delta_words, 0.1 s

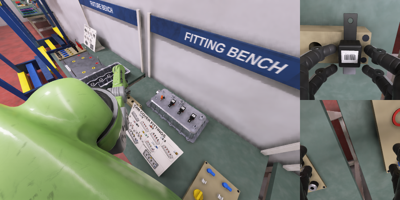R 460 638 -287, 0 100 0, -45 0 89, 126, tips 18 -74 147, 18 74 147, -18 74 147, -18 -74 147. L -240 732 643, 0 100 -1, -70 0 71, 41, tips 18 29 147, 18 -28 147, -18 -28 147, -18 29 147. Base. Head 38 53. Camera 806, 0 80 60, 100 0 0

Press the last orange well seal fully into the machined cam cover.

R right 0 tipaway 0i500500500m500500500 L down 3 tipaway 0 open 1t500500500i500499500m500500500r500500500 B500500500 E499500
